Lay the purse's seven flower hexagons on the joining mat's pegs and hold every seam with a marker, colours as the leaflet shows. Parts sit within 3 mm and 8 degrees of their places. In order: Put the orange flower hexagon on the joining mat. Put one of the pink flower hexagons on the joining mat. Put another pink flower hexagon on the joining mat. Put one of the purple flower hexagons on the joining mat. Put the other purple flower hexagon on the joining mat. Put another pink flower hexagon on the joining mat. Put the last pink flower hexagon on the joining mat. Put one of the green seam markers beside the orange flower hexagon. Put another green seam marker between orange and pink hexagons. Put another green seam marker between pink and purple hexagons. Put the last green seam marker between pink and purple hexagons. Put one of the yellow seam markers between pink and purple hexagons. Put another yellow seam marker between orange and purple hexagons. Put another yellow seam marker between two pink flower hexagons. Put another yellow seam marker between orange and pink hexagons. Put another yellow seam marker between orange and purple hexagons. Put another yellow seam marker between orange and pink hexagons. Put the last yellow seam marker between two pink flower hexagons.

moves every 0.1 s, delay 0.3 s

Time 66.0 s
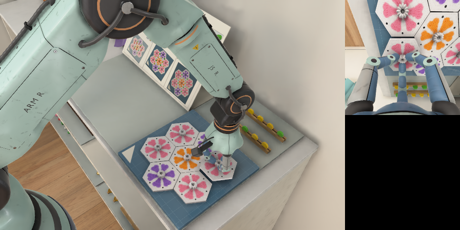C548 R533682370499600500486500599016t500484646i514508646m487507646e483551348

R500507500
R500507500
R500507500
R500507500
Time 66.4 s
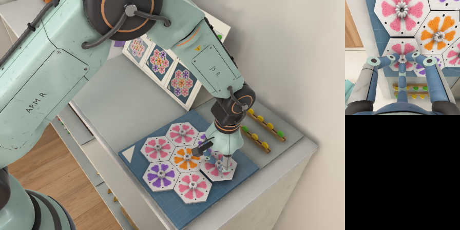C548 R533684370498600499487501599016t500484646i514508646m487507646e484553349

R500506500
hold
hold
hold
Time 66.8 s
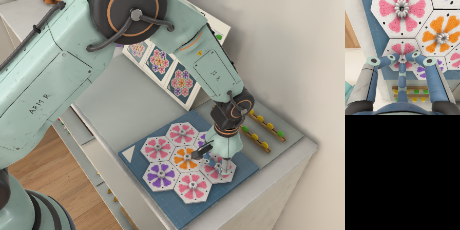C548 R533687370498600499487501599016t500484646i514508646m487507646e486555350

Rt500503499i496498498m504497498
Rt500499500i499500500m501500500
Rt500498500i502501500m498501500
Rt500497500i503502500m497502500
